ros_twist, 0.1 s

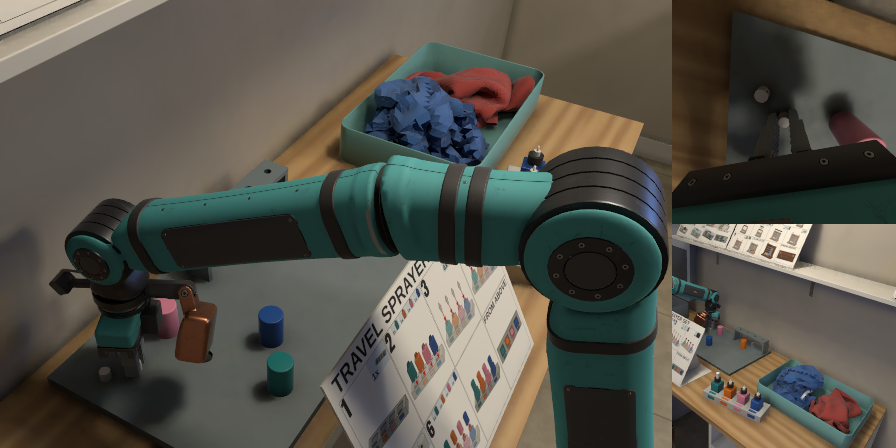R 688 266 31, 0 0 -100, 64 -77 0, 15. Base. Camera 78 595 824, 48 -61 -63, -75 -66 5

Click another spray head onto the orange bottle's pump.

twist: {linear: {x: -0.006, y: -0.005, z: 0.020}, angular: {x: 0.00, y: 0.00, z: 0.00}}
gripper: {position: 0.009}
cmd_vel: {linear: {x: 0.000, y: 0.000}, angular: {z: 0.00}}
